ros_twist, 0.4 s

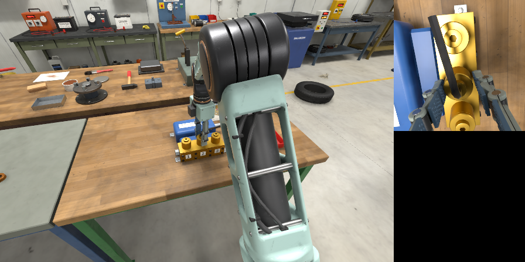R 547 96 981, 0 0 -100, -92 -38 0, 45. Base. Camera 4 132 1486, 76 -2 -65, -3 -100 0

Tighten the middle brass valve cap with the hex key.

twist: {linear: {x: -0.001, y: -0.001, z: 0.012}, angular: {x: 0.00, y: 0.00, z: 0.00}}
gripper: {position: 0.054}
cmd_vel: {linear: {x: 0.000, y: 0.000}, angular: {z: 0.000}}
